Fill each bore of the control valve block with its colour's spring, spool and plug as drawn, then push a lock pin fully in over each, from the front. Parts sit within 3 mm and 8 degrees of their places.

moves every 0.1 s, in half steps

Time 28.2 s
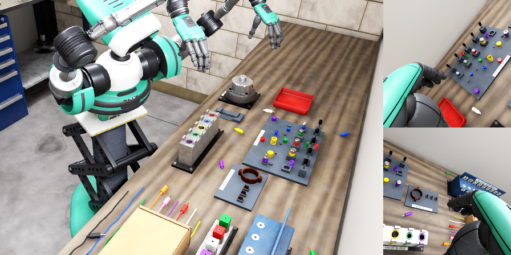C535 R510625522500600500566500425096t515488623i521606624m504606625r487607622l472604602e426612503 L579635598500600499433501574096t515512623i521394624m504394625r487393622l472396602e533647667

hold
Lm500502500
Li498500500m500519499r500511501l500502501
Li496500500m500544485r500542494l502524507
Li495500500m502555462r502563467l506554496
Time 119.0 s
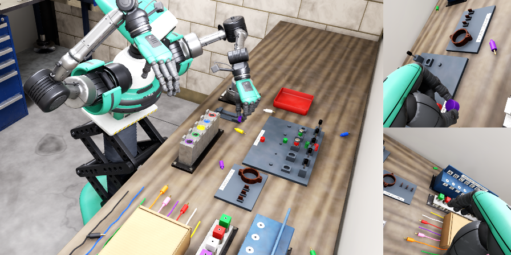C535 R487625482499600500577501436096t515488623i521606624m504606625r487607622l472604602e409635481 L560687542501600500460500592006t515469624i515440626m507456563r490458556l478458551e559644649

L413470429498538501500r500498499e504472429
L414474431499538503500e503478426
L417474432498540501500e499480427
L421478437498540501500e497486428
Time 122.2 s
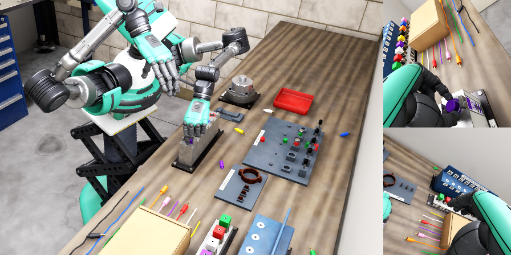C535 R486625482500600500577501436096t515488623i521606624m504606625r487607622l472604602e409636481 L511686503500600500529500596010t515472624i516438626m507455563r490457556l478458551e555640603

Lt500505500i499493500m500500502r500501501l500501501
Lm500502504r500501502
Lt500502500m500501507r500502506l501502505
L501494502t500499500m500500504r500501504l501501504
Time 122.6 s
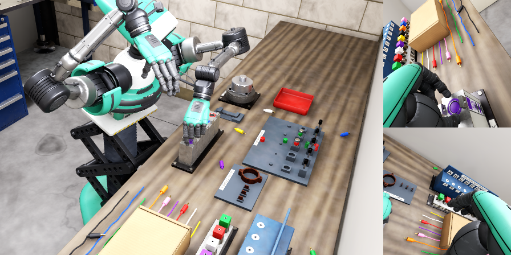C535 R486625482500600500577501436096t515488623i521606624m504606625r487607622l472604602e409635481 L511686503500600500529500596016t515476624i515432626m507457567r490458558l478460553e555640603

L507476501500498500500m500500502r500501506l501501506
L521462504500496500500m500500502r500501505
L555470513500488500500l500501503
L590488520500478500500m500500502e515498543
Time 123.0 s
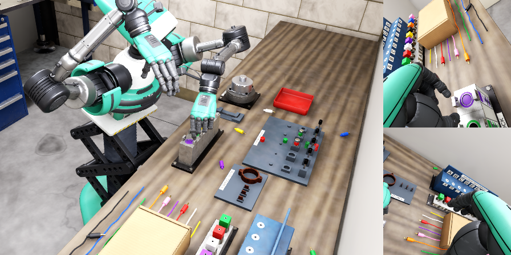C535 R486625482500600500577501436096t515488623i521606624m504606625r487607622l472604602e409635481 L516681504500600500526500597015t515475624i515431626m507457570r490460565l479461559e556639606

L610500523500474500500m500500502r500500501l500500501e518502551
L613504524500474500500m499500502e517506547
L611506524500474500500m499500502
L610506523500474500500m500500502
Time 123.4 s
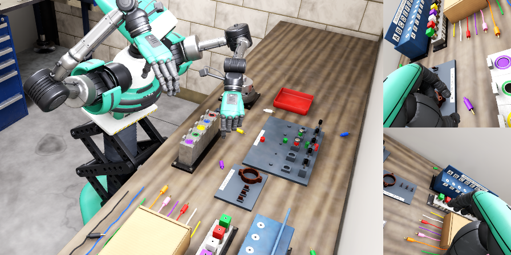C535 R486625482499600500577501436096t515488623i521606624m504606625r487607622l472604602e409635481 L540681509500600499507501600015t515475624i515431626m506457573r490460566l479461559e559641616

L612504522502474499500m500499502
L610504523502474499500e507508527
L608504523500474500500e506508526
L608504523500476500500e505506517
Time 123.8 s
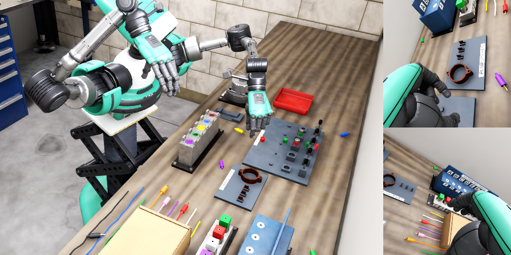C535 R487625482500600500577501436096t515488623i521606624m504606625r487607622l472604602e409636481 L566682514499600500486500599016t515475624i515431626m506456574r490460566l479461559e561644622

L611502524499476498500
L610504523499474498500
L610506523502474499500
L610504523502474499500
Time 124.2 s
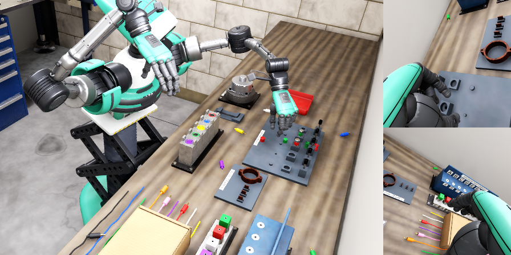C535 R486625482500600500577501436096t515488623i521606624m504606625r487607622l472604602e409635481 L586683518499600500470500595016t515475624i515431626m506456575r490460566l479461559e562646623

L610504523499474498500
L610502523499474498500e501508482
L610504523499474498500e498502475
L608504523501474497500
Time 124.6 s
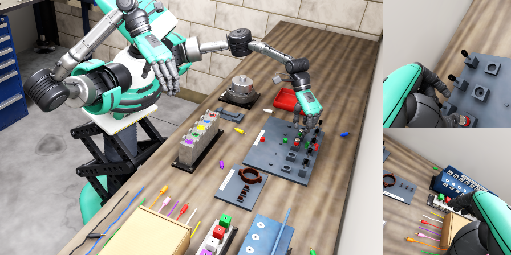C535 R486625482500600500577500436096t515488623i521606624m504606625r487607622l472604602e409635481 L613684524499600499451500587016t515475624i515431626m506456575r490460566l479461559e563648620

L608514521501474497500
L598528519499474498500
L568554514499482498500
L535570507
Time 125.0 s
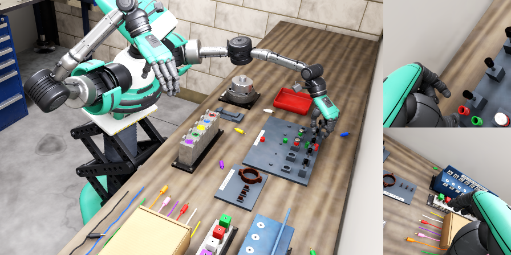C535 R487625482500600500577501436096t515488623i521606624m504606625r487607622l472604602e409635481 L630692527499600500438500579016t515475624i515431626m506456575r490460566l479461559e562653611

L512564502
L503542501
L497518499
hold
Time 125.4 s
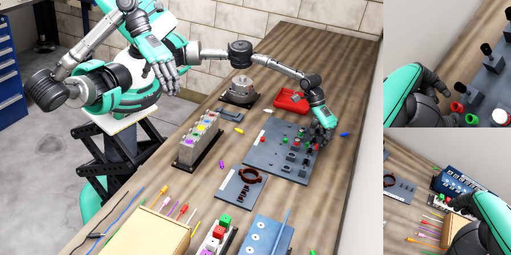C535 R487625482500600500577501436096t515488623i521606624m504606625r487607622l472604602e409635481 L631700527500600499438500579016t515475624i515431626m506456575r490460566l479461559e563657612

hold
hold
L501502502
L501504502
L500502500501502502500
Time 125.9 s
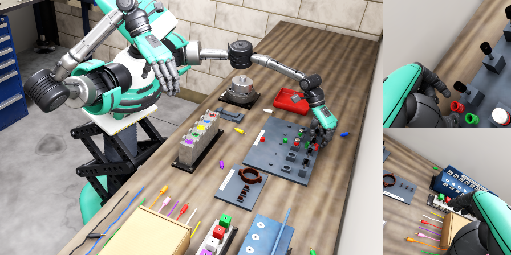C535 R487625482500600500577501436096t515488623i521606624m504606625r487607622l472604602e409635481 L631701527500600499438500579016t515475624i515431626m506456575r490460566l479461559e563658612

hold
L498500501500500500500
L498500501
hold
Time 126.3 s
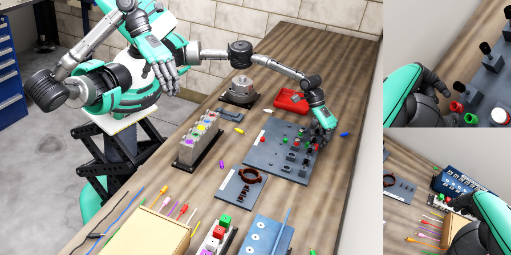C535 R487625482500600500577501436096t515488623i521606624m504606625r487607622l472604602e409635481 L631701527499600500439500579016t515475624i515431626m506456575r490460566l479461559e563658612

hold
hold
L500510500t500495500i500506500
L500520500
L500520500t500495500i500507500
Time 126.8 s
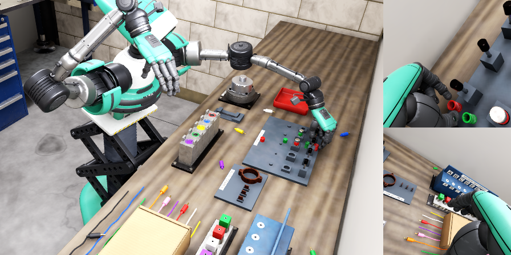C535 R486625482500600500577501436096t515488623i521606624m504606625r487607622l472604602e409635481 L631703527499600500439500579010t515471624i515435626m506456575r490460566l479461559e563659612

L500510500t500496500i501507500
Lt500496500i501507500
Lt500498500
Lt500496499i500505498m500500499
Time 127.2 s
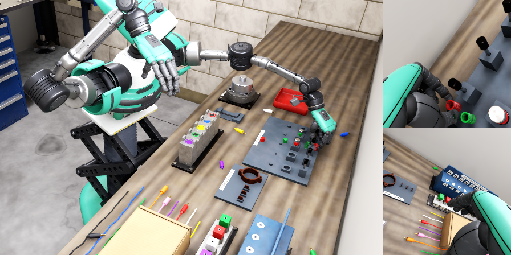C535 R486625482500600500577501436096t515488623i521606624m504606625r487607622l472604602e409635481 L631704527499600500439500579005t515469625i516441627m506456575r490460566l479461559e564659612

Lt501491497i501509496m500500497r500500498l500500498
Lt501487496i502512495r500500497l501500497
Li502511496m500500497
L499494503i502512496m500500497r500500497l501499497
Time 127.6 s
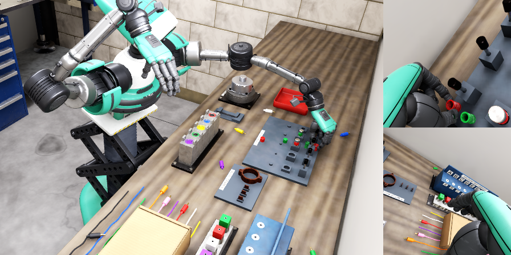C535 R487625482500600500577501436096t515488623i521606624m504606625r487607622l472604602e409635481 L631704527499600500439500579004t515468624i516442625m506456571r490460563l479461557e564659612

L499476503m500500497r500500497e497482499
L498452501m500500497l500500498
L486426502m500500497r500500497l500500498
L467416504500504500500
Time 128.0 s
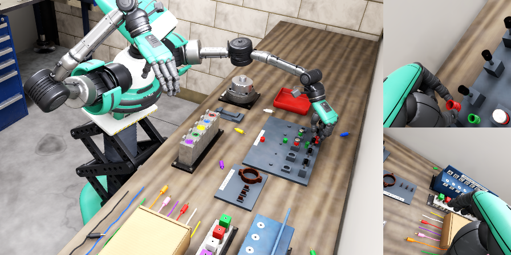C535 R487625482499600500577501436096t515488623i521606624m504606625r487607622l472604602e409635481 L630696527499600499439500579004t515468624i516442625m506456568r491460560l479460554e563655612

L440430511500516500500t502488496m500500497r500499497l500499498
L416456516500528500500
L402474520501532502500m500500497l500499498e505482576
L396482520501532502500m500500497r499499499e500486569
